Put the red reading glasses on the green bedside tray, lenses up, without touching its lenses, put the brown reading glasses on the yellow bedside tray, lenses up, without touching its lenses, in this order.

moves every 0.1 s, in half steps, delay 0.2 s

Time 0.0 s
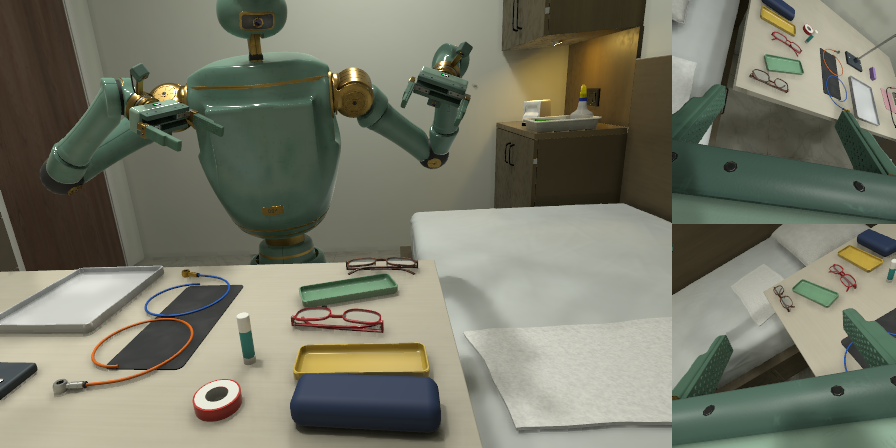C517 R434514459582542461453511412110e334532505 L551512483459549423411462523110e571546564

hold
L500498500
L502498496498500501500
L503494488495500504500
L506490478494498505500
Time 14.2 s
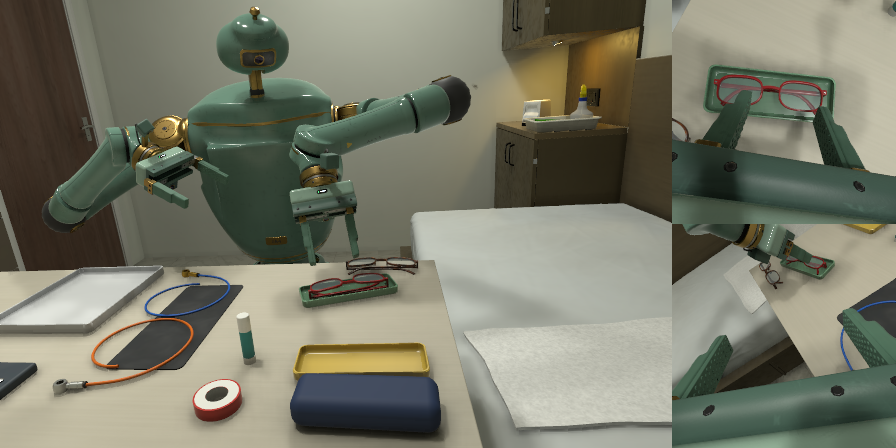C517 R434539455582544464453516413110e333554500 L497564417508580441400506495062e562506472

L535518551500526503500
L527522537501520502500
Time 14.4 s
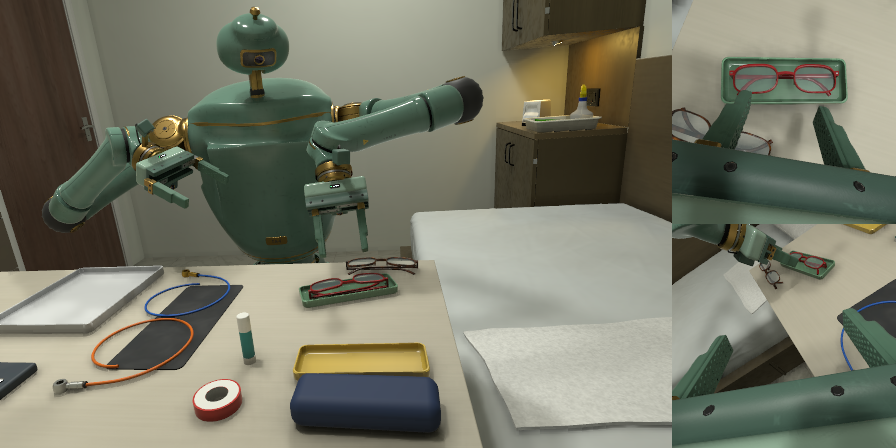C517 R433539455582544464453516413110e333554500 L501565423502580440400506506062e569508479

L517518522500512500500
L506510511
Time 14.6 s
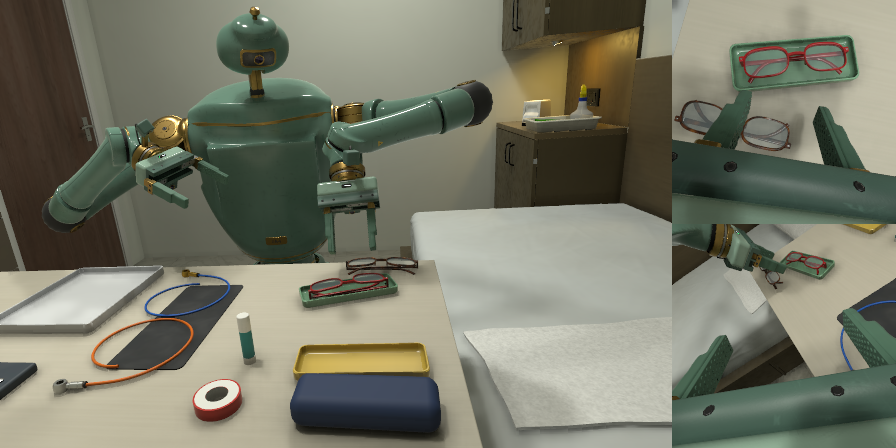C517 R434539455582544464453516413110e333554500 L504567428495580440401506515062e575511485

hold
hold
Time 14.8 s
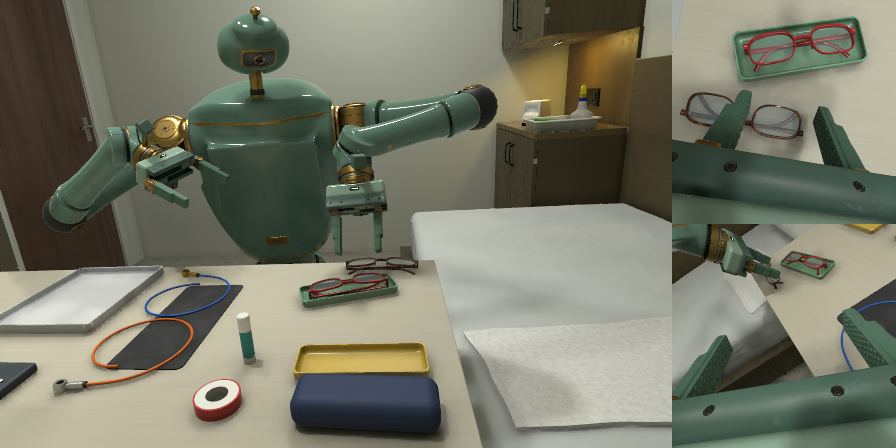C517 R434540455582544464453516413110e333554500 L506569430493580440402506519062e576512487

L503508500
L504516499500496500500
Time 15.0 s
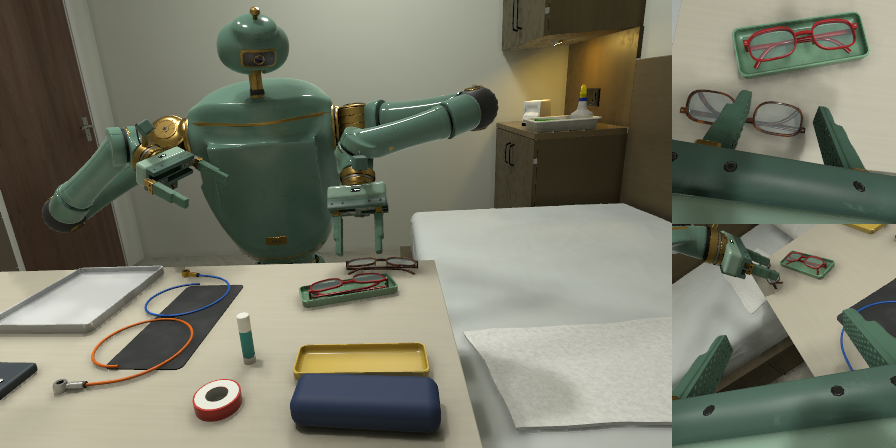C517 R434539455582544464453516413110e333554499 L506569430493580440402506519062e576512486

L504518499
L501518502
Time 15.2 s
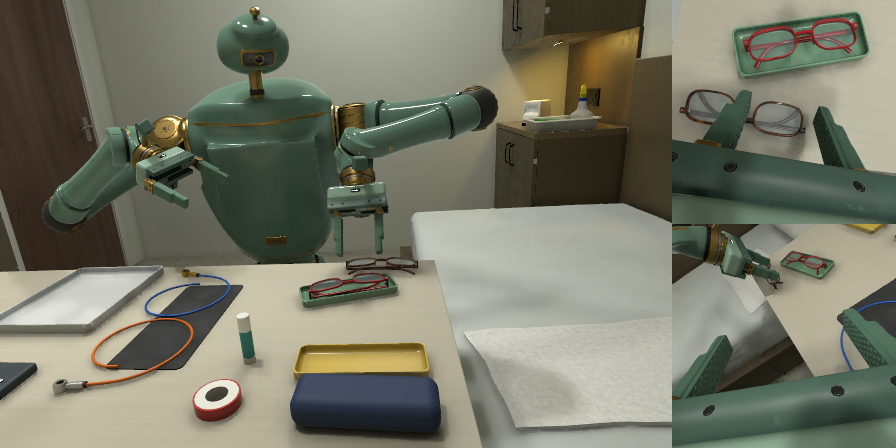C517 R434539455582544464453516413110e333554499 L506570430494580440402506518062e576513486

L501514502
L500508500e498496497
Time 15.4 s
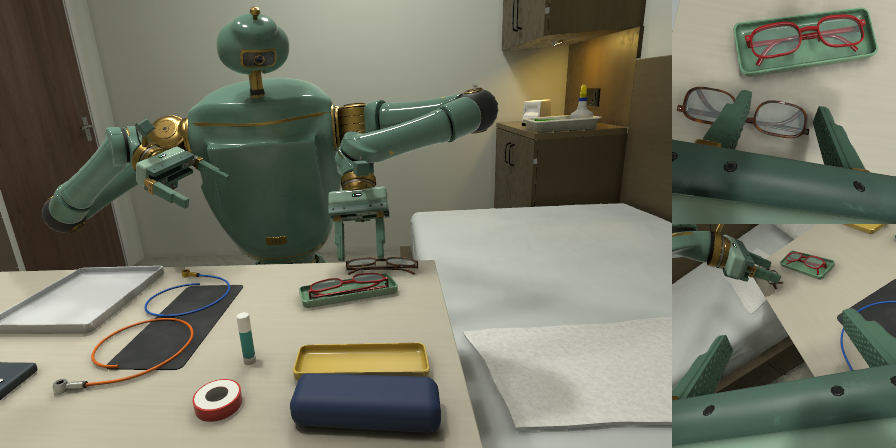C517 R434539455582544464453516413110e333554499 L507573430495580440402506517062e576514486

hold
hold
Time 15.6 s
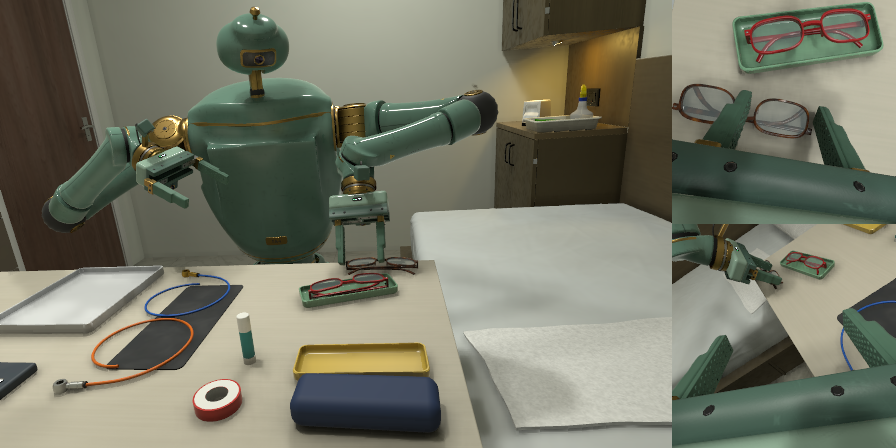C517 R434539455582544464453516413110e333554499 L507574430495580440402506517062e576514486

hold
L501500502500500500497
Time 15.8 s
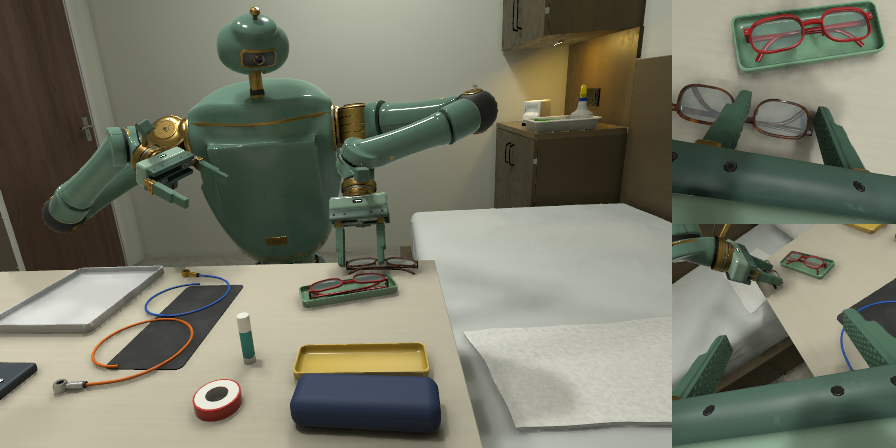C517 R434539455582544464453516413110e333554499 L507574430494580440402506517062e576514486

L501500502500500500496
L498500501500500500497
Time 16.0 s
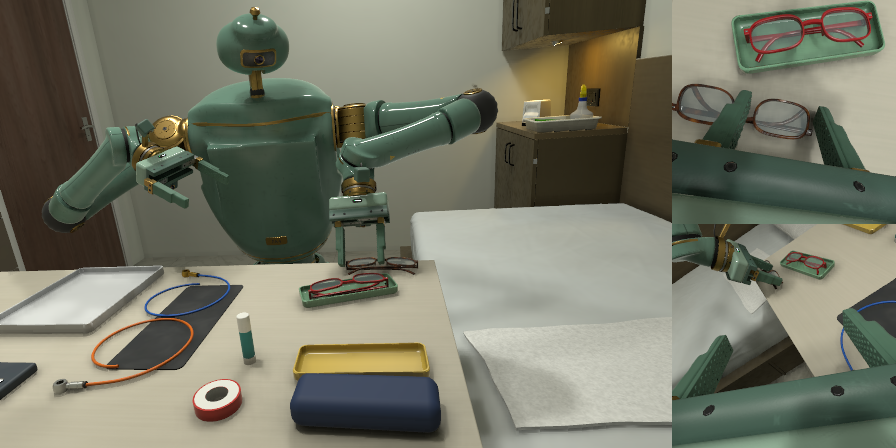C517 R434539455582544464453516413110e333554499 L507574430494580440402506517059e576514486

L498498501
L500498500500500500497
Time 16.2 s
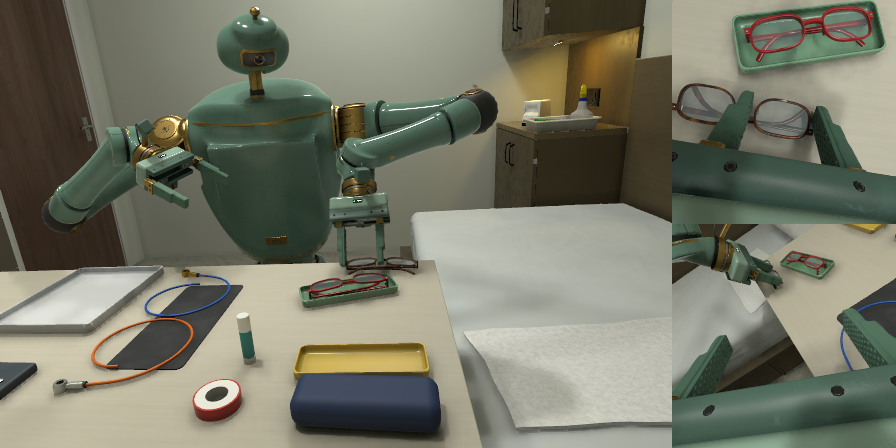C517 R434539455582544464453516413110e333554499 L507574430494580440402506517056e576514486

hold
L501498502500500500497
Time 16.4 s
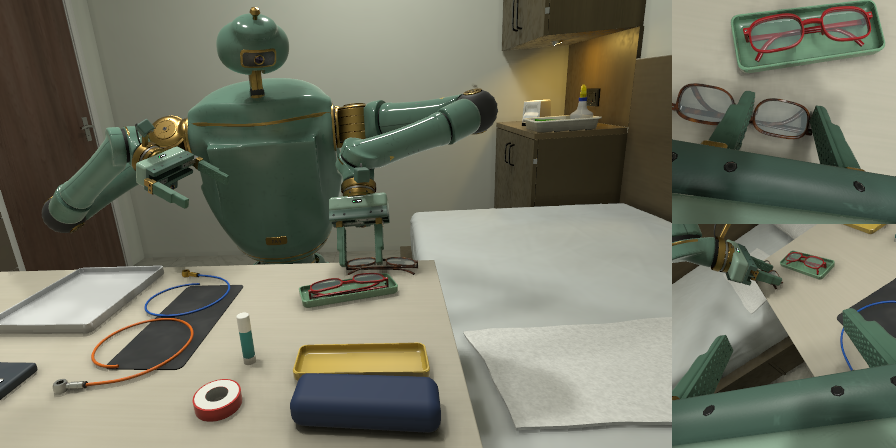C517 R434539455582544464453516413110e333554499 L507574430494580440402506517054e576514485

hold
hold
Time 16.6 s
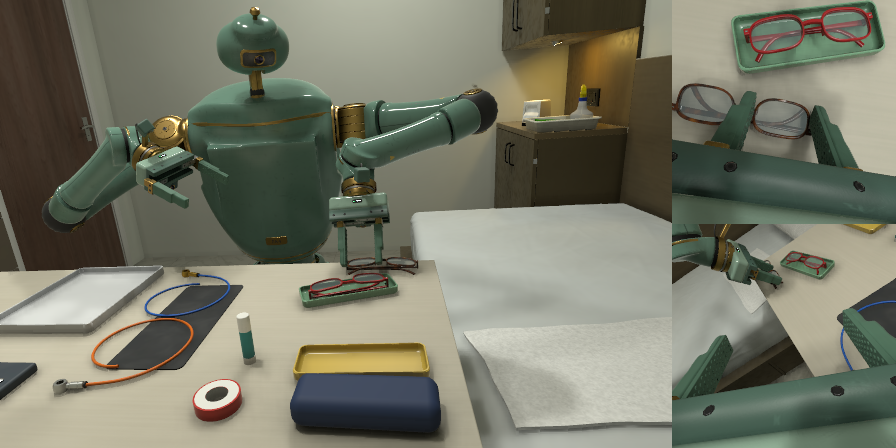C517 R434539455582544464453516413110e333554499 L507574430494580440402506517054e576514486

hold
L499480496
L496458485
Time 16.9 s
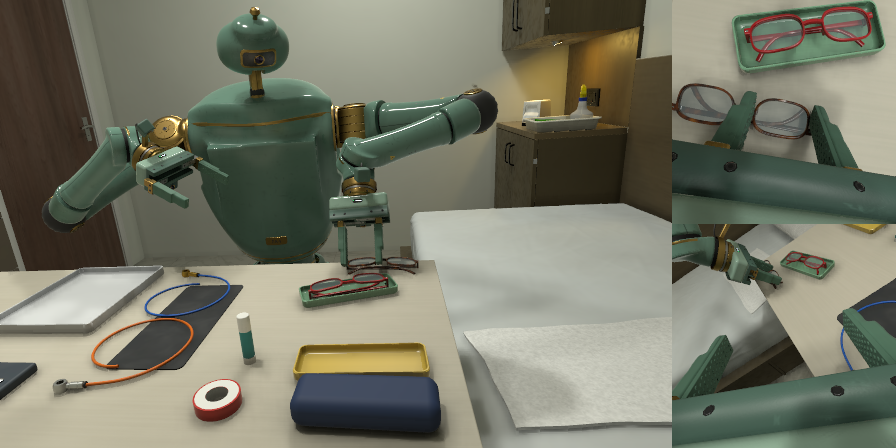C517 R434539455582544464453516413110e333554499 L507574430494580440402506517053e576514486

L491446456
L486444427499498498500
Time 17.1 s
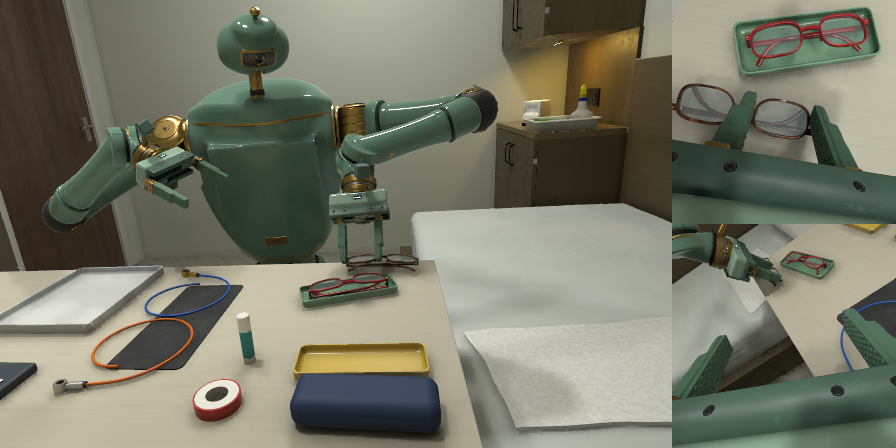C517 R434539455582544464453516413110e333554499 L506570428494580440402506517053e576512486

L482454410
L479468402500496500500e450480453
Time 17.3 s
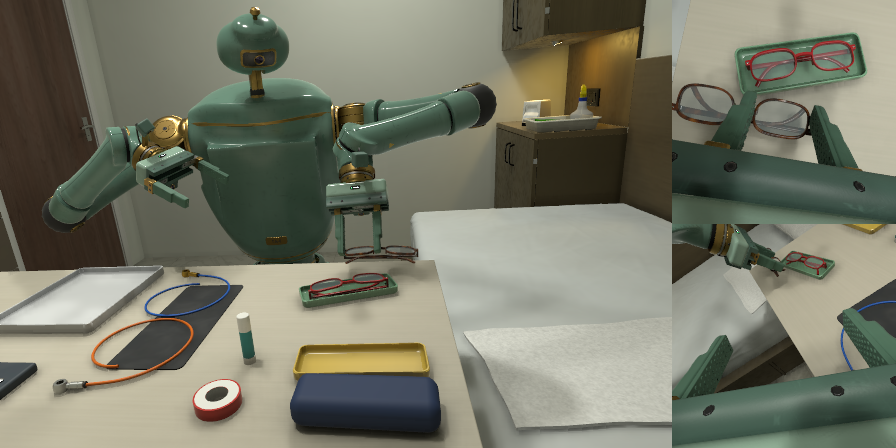C517 R434539455582544464453516413110e333554499 L505564420495580440402506517053e573509482

L478480398500496500500
L478488398499496498500
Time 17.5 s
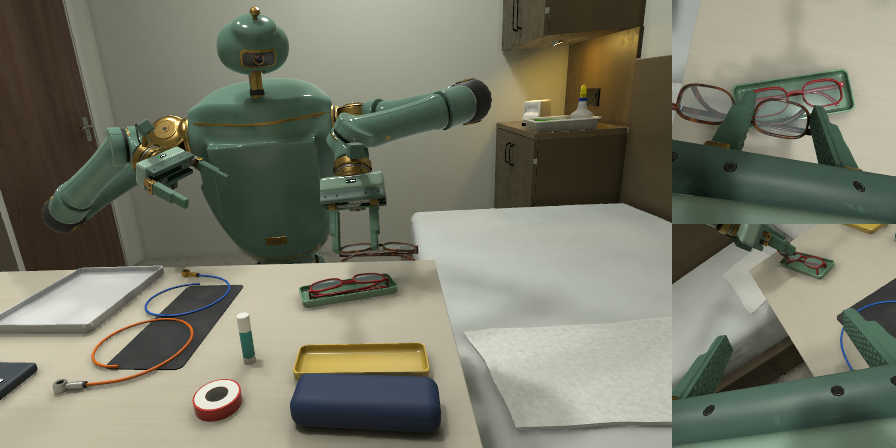C517 R434539455582544464453516413110e333554499 L503560409496580440401506515053e567507477

L480496396
L480502396497498500500
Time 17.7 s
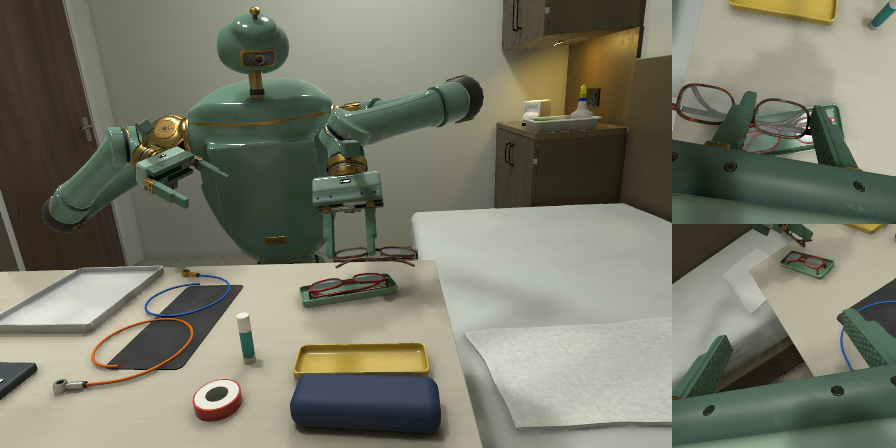C517 R434540455582544464453516413110e333554500 L500559398497581441401506514053e561506471

L479508395497496500500
L478514398497496500500
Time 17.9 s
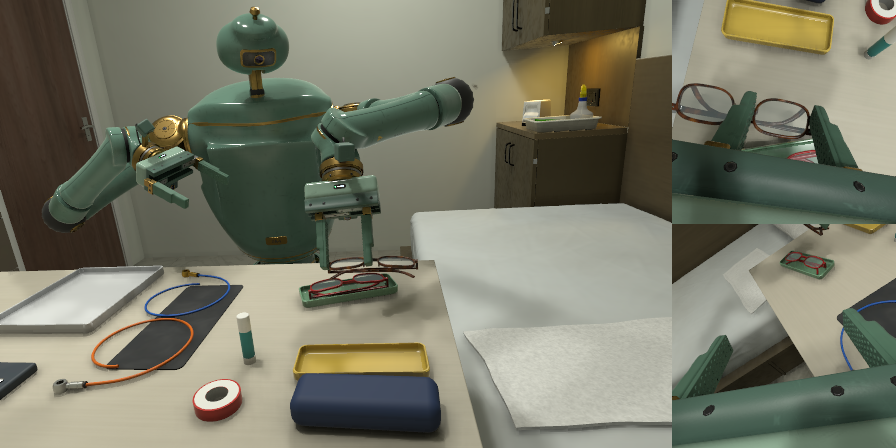C517 R434539455582544464453516413110e333554499 L498559386497581441401506513053e553508466

L478524398497496500500
L480530404
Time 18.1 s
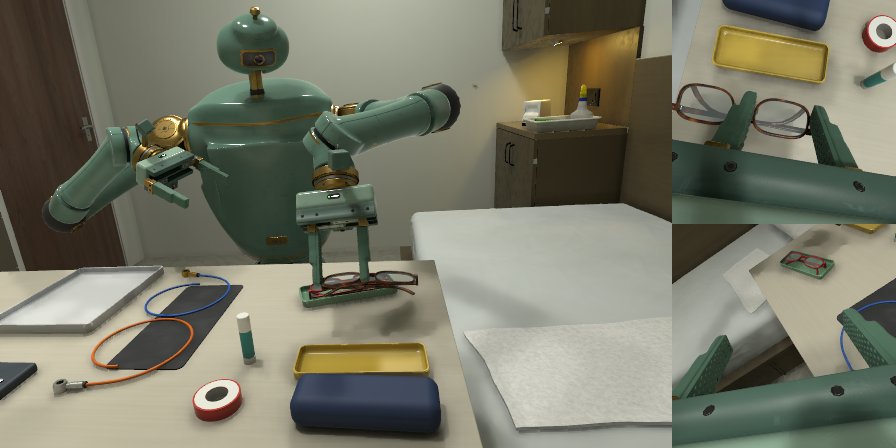C517 R434539455582544464453516413110e333554499 L496561375498581441401506512053e544511461

L486530430497498500500
L492524458
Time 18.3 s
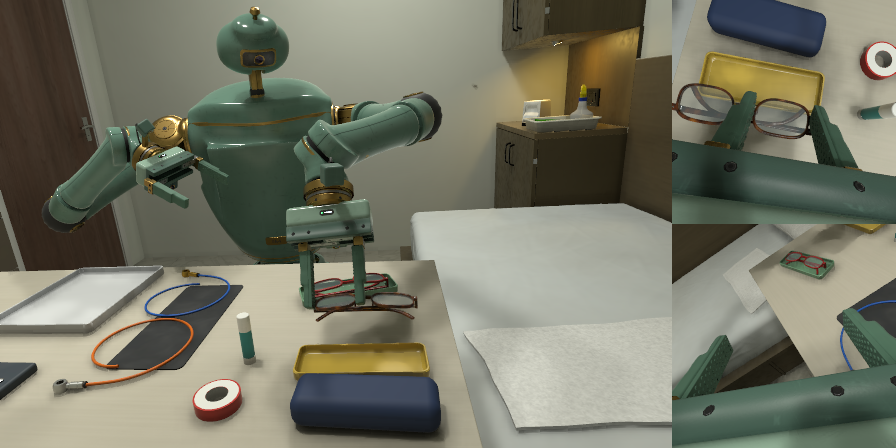C517 R433540455582544464453516413110e333554499 L493566362499581441401506510053e533515457

L498512481
hold
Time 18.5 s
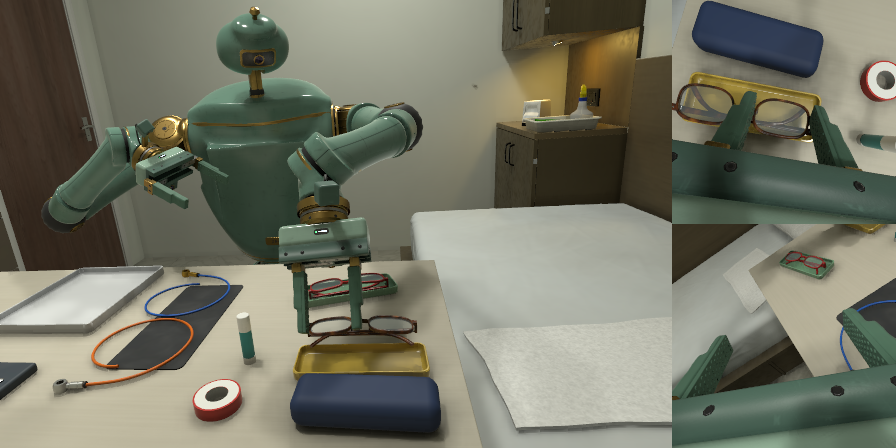C517 R434540455582544464453516413110e333554499 L492568359499581441401506510053e527518455

hold
L503500500497500500500
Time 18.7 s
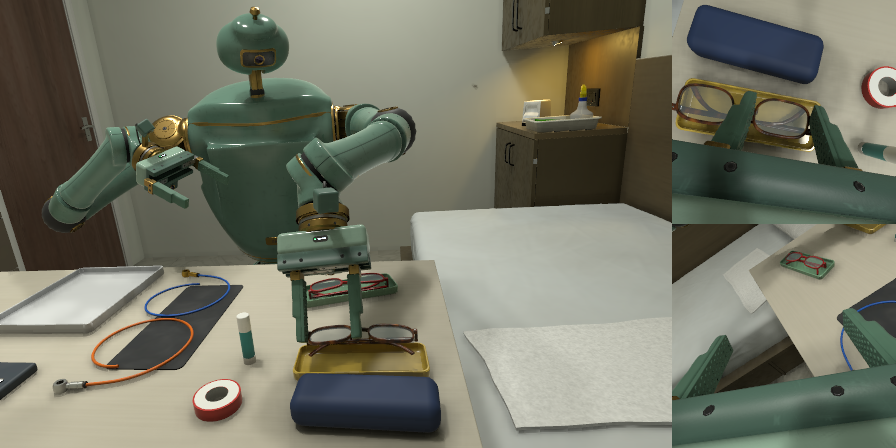C517 R434539455582544464453516413110e333554500 L492568358499580441401506510053e526518455

hold
hold
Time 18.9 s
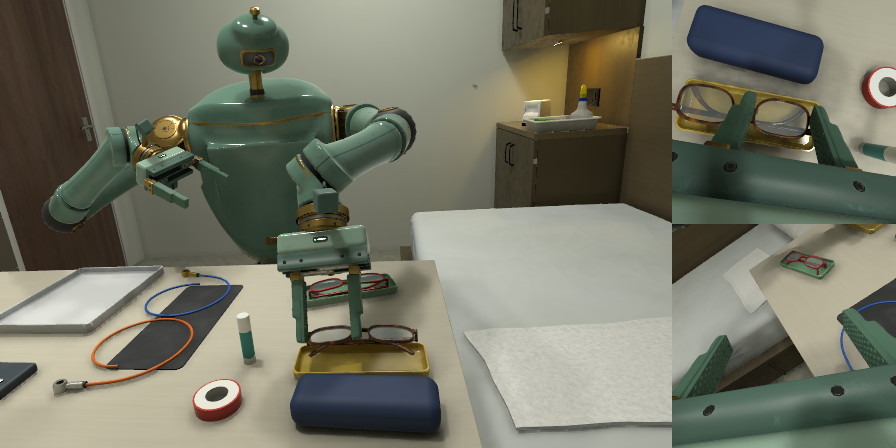C517 R434539455582544464453516413110e333554500 L493568358499580440401506510053e526518455

L500510503500498500500
L498524504
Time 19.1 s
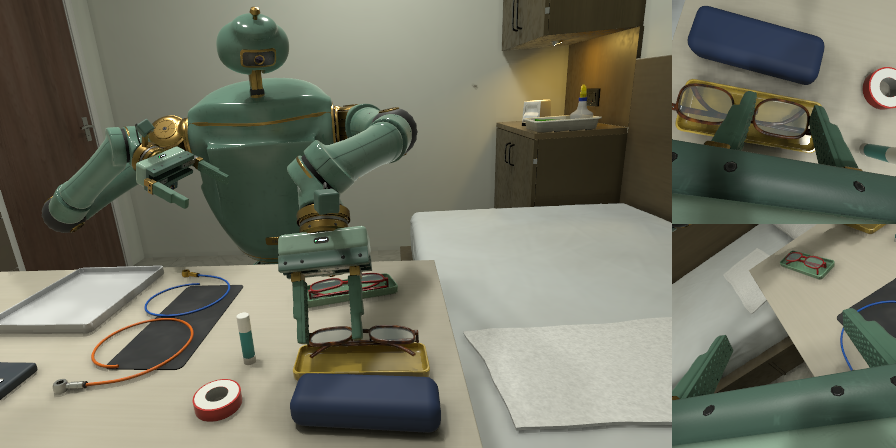C517 R434539455582544464453516413110e333554500 L493568358499580440401506510053e526518455

L497524502
L498518501
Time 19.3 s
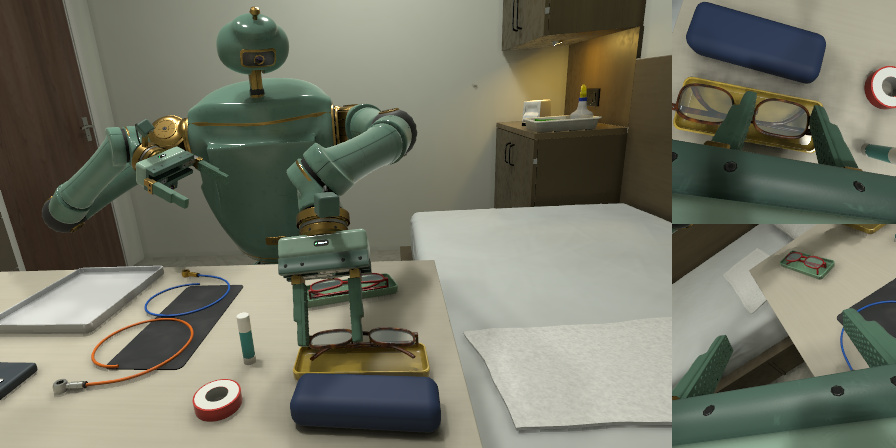C517 R433540455582544464453516413110e333554500 L492571359499580440401506509053e526520455

L501510502
hold
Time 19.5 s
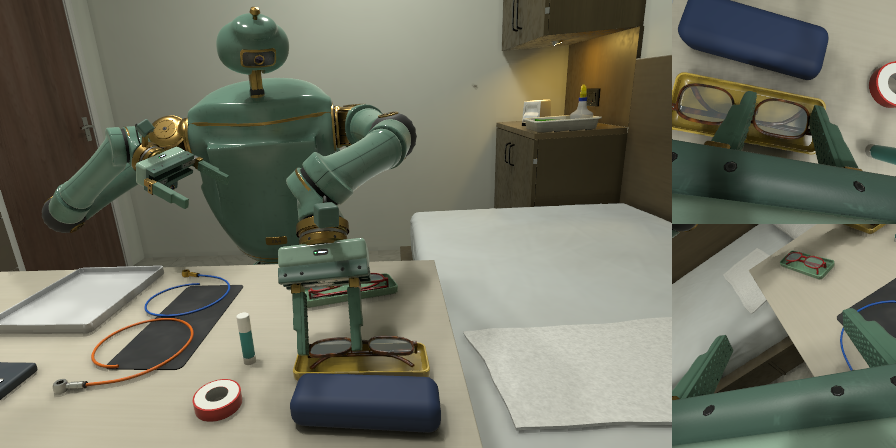C517 R434540455582544464453516413110e333554500 L492573359500580440401506509053e525521455

hold
hold
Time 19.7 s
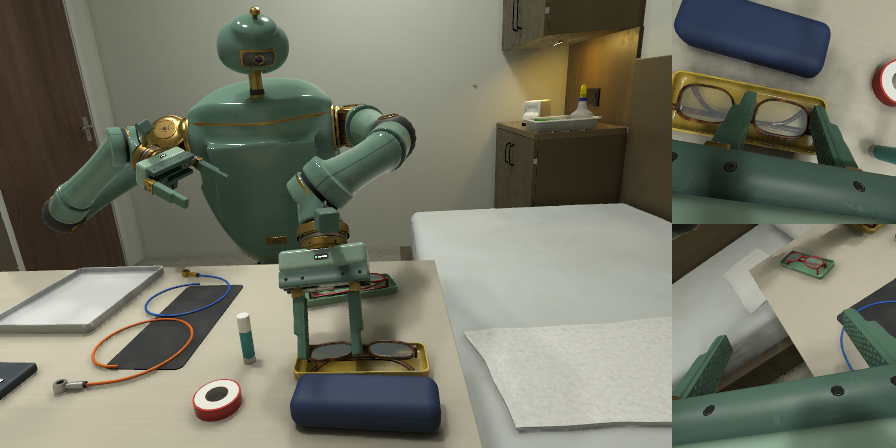C517 R434539455582544464453516413110e333554500 L492574359499580440401506509053e526521455

L500498500500500500508
hold
hold
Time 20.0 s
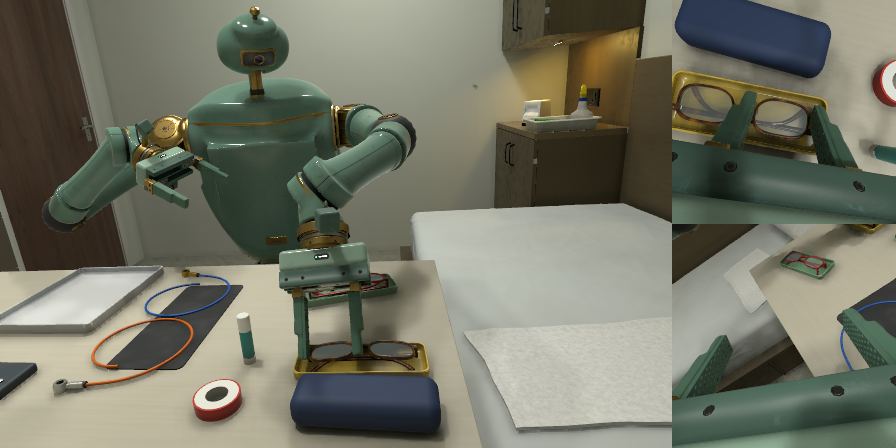C517 R434539455582544464453516413110e333554500 L492574358499580440401506509062e525521455

L500498503
L500490503
L501478502
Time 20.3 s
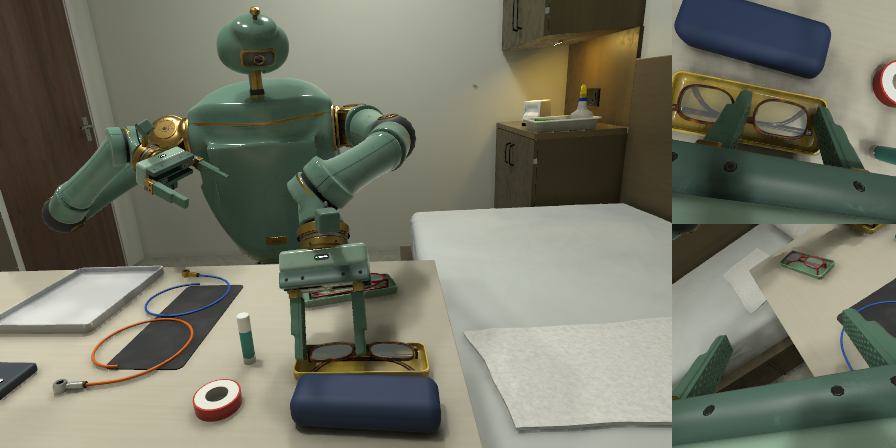C517 R434539455582544464453516413110e333554500 L492574358499580440401506509061e526521455

L501462504
L502444509
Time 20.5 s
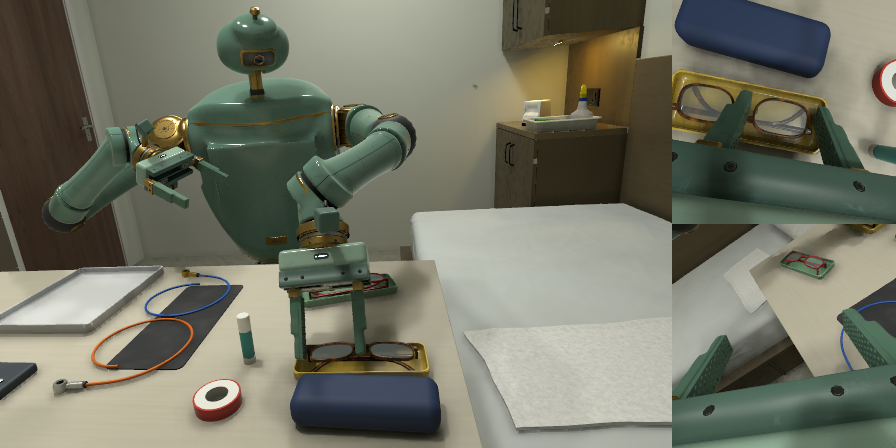C517 R434540455582544464453516413110e333554500 L492572359499580440401506509061e526520455

L504430522
L506424541
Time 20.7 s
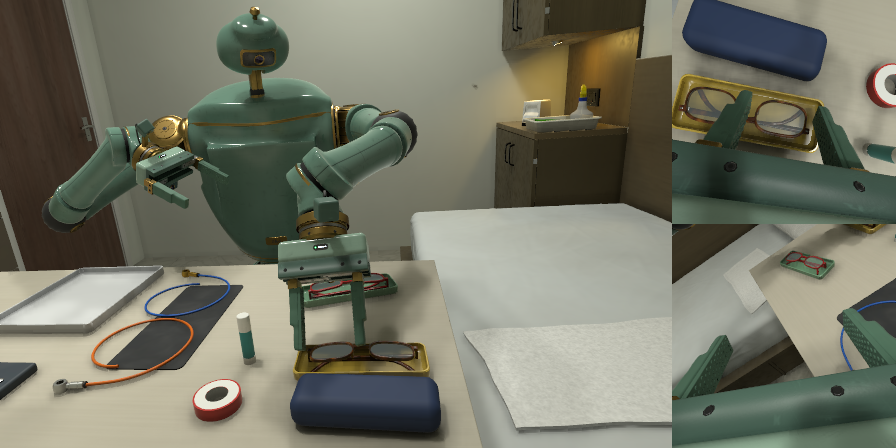C517 R434540455582544464453516413110e333554500 L492568359499580440401506509061e527517456

L509426557
L510432571
